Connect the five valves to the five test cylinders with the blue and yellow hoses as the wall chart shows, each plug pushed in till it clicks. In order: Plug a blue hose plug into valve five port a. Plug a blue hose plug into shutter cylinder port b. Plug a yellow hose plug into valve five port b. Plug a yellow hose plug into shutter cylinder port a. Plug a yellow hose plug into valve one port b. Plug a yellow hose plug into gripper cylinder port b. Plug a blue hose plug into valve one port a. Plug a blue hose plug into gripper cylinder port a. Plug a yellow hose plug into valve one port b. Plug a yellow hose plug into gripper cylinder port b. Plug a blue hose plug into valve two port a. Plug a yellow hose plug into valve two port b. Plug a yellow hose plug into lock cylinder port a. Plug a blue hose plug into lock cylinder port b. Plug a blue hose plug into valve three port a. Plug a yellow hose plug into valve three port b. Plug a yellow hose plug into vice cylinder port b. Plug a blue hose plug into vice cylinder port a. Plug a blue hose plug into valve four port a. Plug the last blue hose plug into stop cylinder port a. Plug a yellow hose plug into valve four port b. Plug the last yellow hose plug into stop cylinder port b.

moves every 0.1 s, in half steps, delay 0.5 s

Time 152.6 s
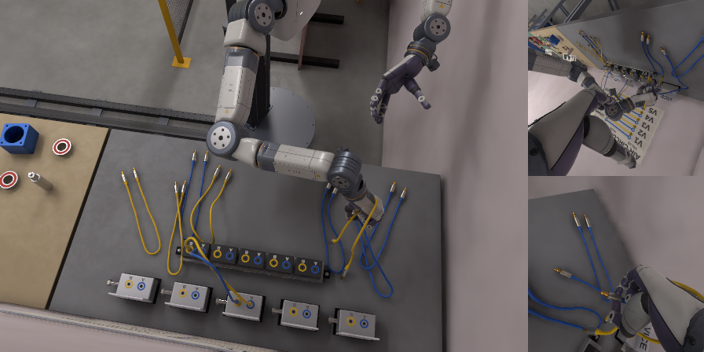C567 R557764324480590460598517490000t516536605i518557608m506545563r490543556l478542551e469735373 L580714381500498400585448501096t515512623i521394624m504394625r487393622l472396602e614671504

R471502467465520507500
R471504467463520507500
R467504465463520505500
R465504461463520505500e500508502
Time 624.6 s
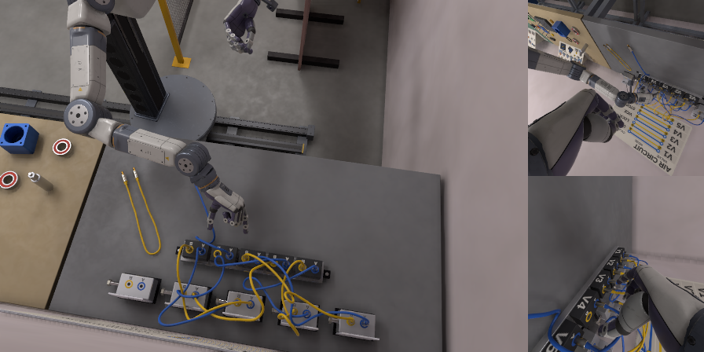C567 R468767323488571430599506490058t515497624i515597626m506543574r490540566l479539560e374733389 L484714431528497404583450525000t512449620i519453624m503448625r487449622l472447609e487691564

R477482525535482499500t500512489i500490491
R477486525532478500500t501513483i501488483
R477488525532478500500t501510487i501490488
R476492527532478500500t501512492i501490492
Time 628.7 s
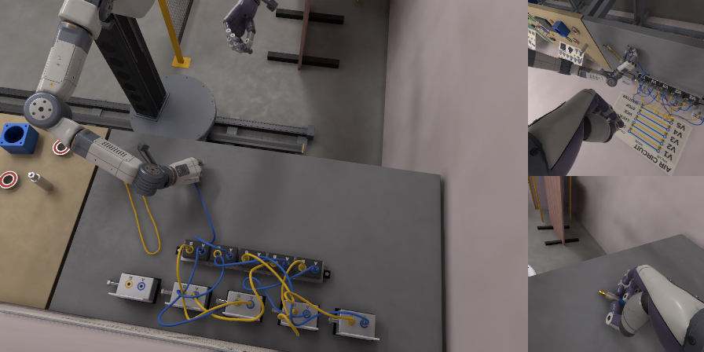C567 R432797378493597525591496540005t518533605i518562606m506543573r490540564l478539558e348730392 L484714431528497404583450525000t512449620i519453624m503448625r487449622l472447609e487691564

Ri500495500
R500506500t500499501i500499500
Rt500503498i501494496m500500499r500500499l501500499e501496498
Rt501509495i502489493m500500497r500500497l501500497
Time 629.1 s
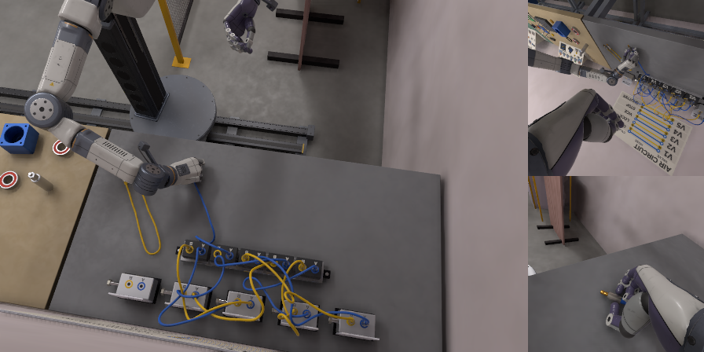C567 R432798379493597525591496541007t517531605i518564608m506543574r490540566l478539559e348731393 L484713431528497404583450525000t512449620i519453624m503448625r487449622l472447609e487691564

Rt501513494i503486492m500500497
Ri502488493m500500497r500500497l501500497
Rt501514494i502487493m500500497r500500497
R500502500i501487493m500500497l501500498
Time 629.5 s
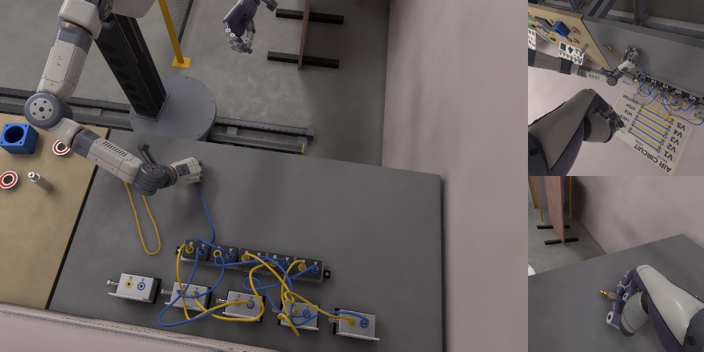C567 R432798379493597525591496540003t518534606i518560608m506543574r490540566l478539559e348731393 L484714431528497404583450525000t512449620i519453624m503448625r487449622l472447609e487691564

R500498500t502513494m500500497r500500497l500500498
R500494500m500500497l500500498
R501488498t503512495i498489494m500500497r500501497l500500498
R500480500t503507497i498493496m500500497l500501498
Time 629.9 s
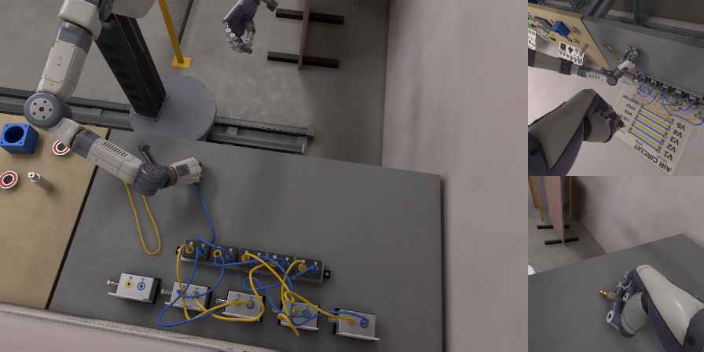C567 R432798379493597525591496540000t518535604i520557607m507543571r490540563l479539556e348730392 L484714431528497404583450525000t512449620i519453624m503448625r487449622l472447609e487691564

R500474500t503505498i499494497m500501498r500501498
R500482500i501495497m500501498r500501499l500501499
R500492500t501506497i501494497m500501499l500501499
Rm500501499r499501499l500501499
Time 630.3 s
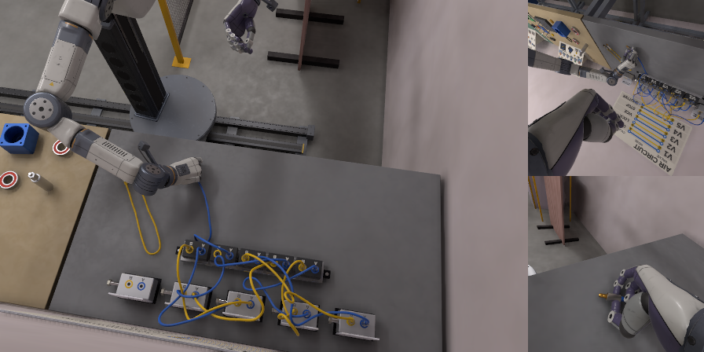C567 R432798379493597525591496540000t517535605i522557607m507543567r490540559l479539554e347730392 L484714431528497404583450525000t512449620i519453624m503448625r487449622l472447609e487691564

hold
R500496500t500507497i501493497r500502499
R499478497t501509496i502491496
R499456493i502491495r500501500
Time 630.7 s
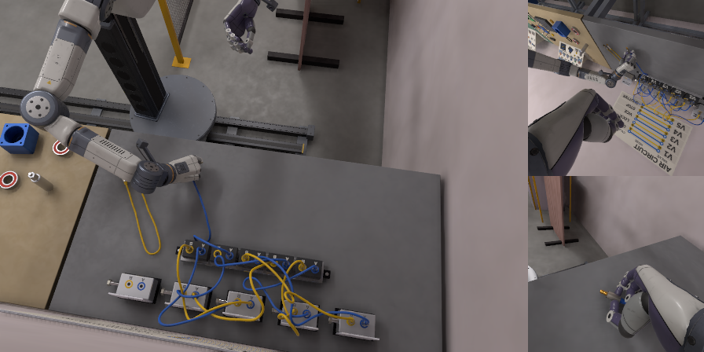C567 R432793379493597525591496540001t519534606i519558608m507544563r490541557l478540552e347727392 L484713431528497404583450525000t512449620i519453624m503448625r487449622l472447609e487691564

R495434485t501511495i501490495
R493418475
R490406466e500478496
R487400456t502513494i503488494e505474493
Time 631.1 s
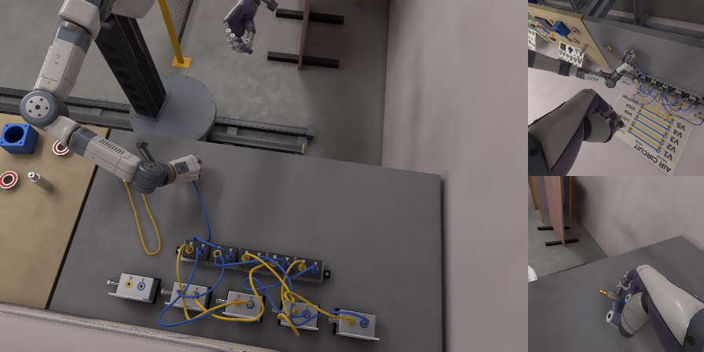C567 R432793379493597525591496540002t519535605i519558608m507545562r490542556l478541551e347727392 L484714431528497404583450525000t512449620i519453624m503448625r487449622l472447609e487691564

R486400449t502515492i503486492e513468490
R486404445t502517491i502483490
R484406438497502501500t503518489i500481487
R482410432491504501500t504520488i504480486
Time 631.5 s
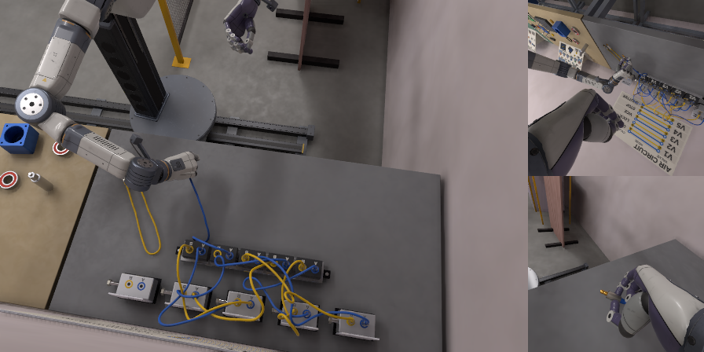C567 R431781376493597525591496540001t518535605i518558608m507545562r490543556l478541551e345725392 L484714431527497404583450525000t512449620i519453624m503448625r487449622l472447609e487691564

R479416429480508501500t504521487i505479486
R477424428471512501500
R477436428465516501500
R480446427463518500500
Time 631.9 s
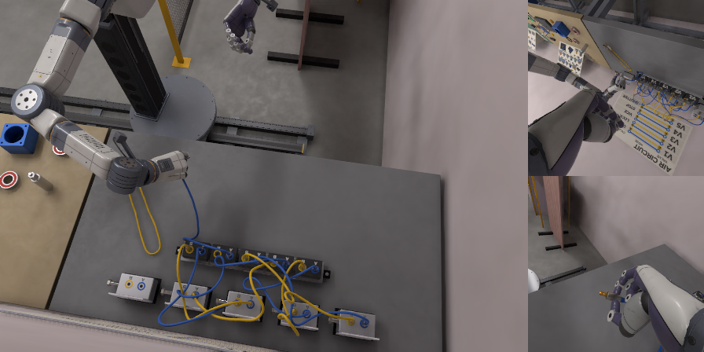C567 R429761366493597525591496540001t518536605i519558608m507545562r490543556l478541551e347719390 L484714431528497404583450525000t512449620i519454624m503448625r487449622l472447609e487691564

R480458427463518500500
R479468429463516500500
R480476432461516500500
R481482430461516500500
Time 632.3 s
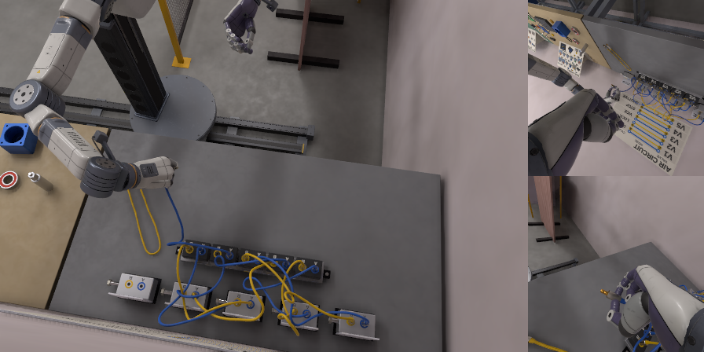C567 R424743351495599514594500535000t519536605i518557608m507545562r490543556l478541551e350713388 L484714431528497404583450525000t512449620i519454624m503448625r487449622l472447609e487691564

R480490432461516500500
R480496432463516500500
R482502432463518500500e490516504
R483506431461518500500e486520507
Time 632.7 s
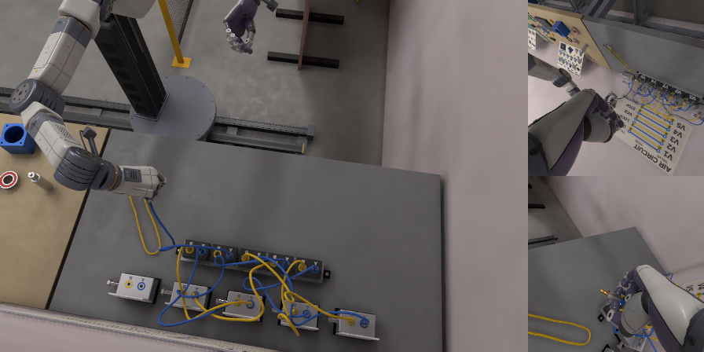C567 R420734335495599490597507523000t519536605i518557608m507545562r490543556l478541551e350712388 L484714431528497404583450525000t512449620i519454624m503448625r487449622l472447609e487691564

R482514432461516501500e485526509
R482520432461516500500e488530508
R482530432461516500500e489528506
R482536432461516500500
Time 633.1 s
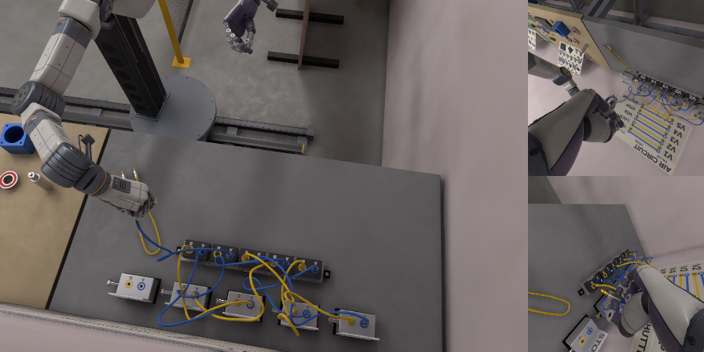C567 R416731320493593465599511509000t519536605i518557608m507545562r490543556l478541551e349715389 L484714431528497404583450525000t512449620i519454624m503448625r487449622l472447609e487691564

R483548435463518500500t502520488i505479485
R484558438463518500500
R485574442461516500500
R488584450461516500500
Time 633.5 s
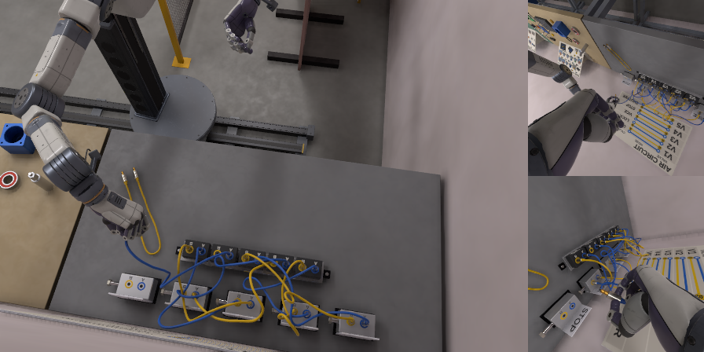C567 R412733305487581443599512494000t519536605i518558608m507545562r490543556l478541551e347719390 L484714431528497404583450525000t512449620i519454624m503448625r487449622l472447609e487691564

R490590461468514498500
R494586472473510498500
R498578484483506500500
R501564492
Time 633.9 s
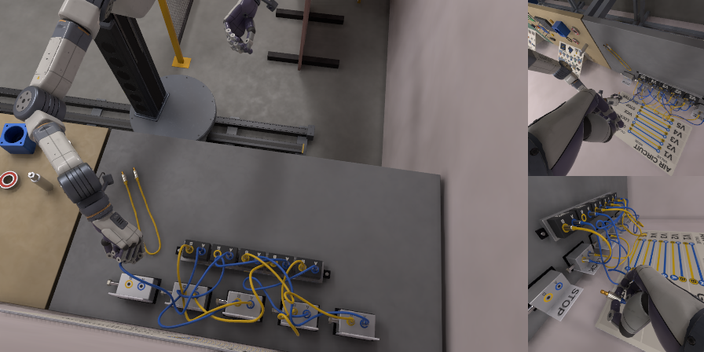C567 R408741291478565427597508479000t518536605i518558608m507545562r490543556l478541551e345724392 L484714431528497404583450525000t512449620i519454624m503448625r487449622l472447609e487691564

R501546496t503519489i505480486
R501534498498500499500t503514492i504484489m500500499r500501499l500501499
R500518500t502510495i503488492m500501499r500501498
Rt501509496i502489493m500500499r500500499
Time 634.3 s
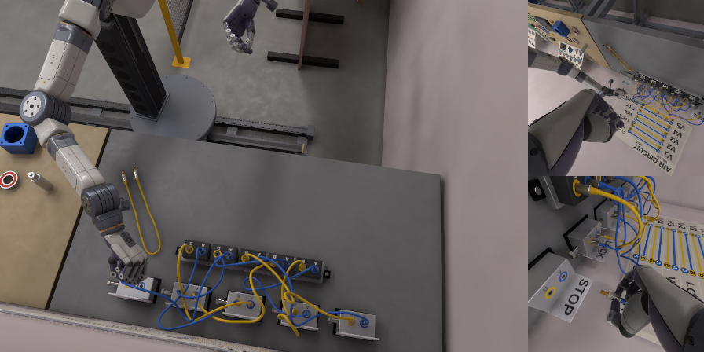C567 R405757282471547417595502468000t518536605i518558608m507545562r490543556l478541551e346731393 L484714431528497404583450525000t512449620i519454624m503448625r487449622l472447609e487691564

hold
Rm500500501l500500501
R500500500
R501506496
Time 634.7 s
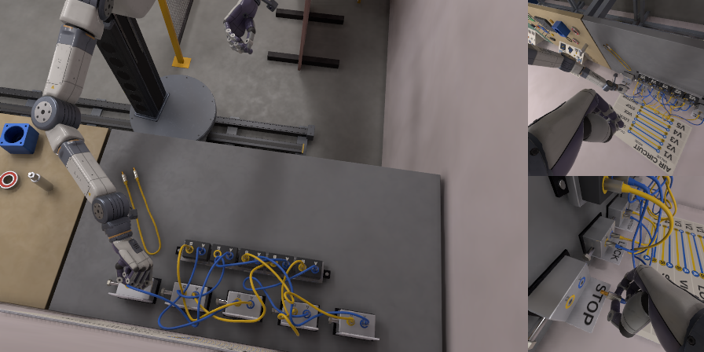C567 R405768281470544415594501467000t518536605i518558608m507545562r490543556l478542551e349738395 L484714431528497404583450525000t512449620i519454624m503448625r487449622l472447609e487691564

R503516493501498498500
R504518495
R503516499
R501512503
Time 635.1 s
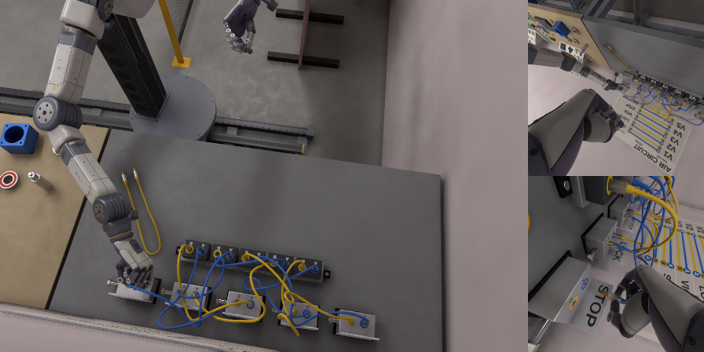C567 R405768281470543415594500467001t518535606i518557608m507545561r490543555l478542550e349738395 L484714431528497404583450525000t512449620i519454624m503448625r487449622l472447609e487691564

R501510503
R499510502
R499512502
R499512502
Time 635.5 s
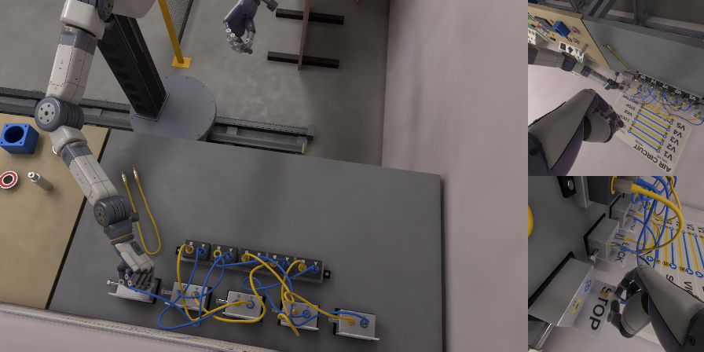C567 R406771280471544415595500467002t518535606i518557608m506546562r490543555l477542551e351739395 L484714431528497404583450525000t512449620i519454624m503448625r487449622l472447609e487691564

R501510503
R501510503
R501510503
R499512502
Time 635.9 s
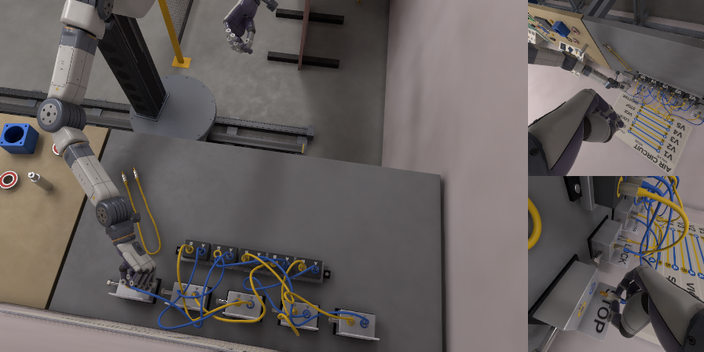C567 R406773280471544415595500468002t518535606i518557608m506546562r490543555l477542551e351740395 L484714431528497404583450525000t512449620i519454624m503448625r487449622l472447609e487691564

R499512502
R500508504
R501506507
R500510506i502490494r500500501
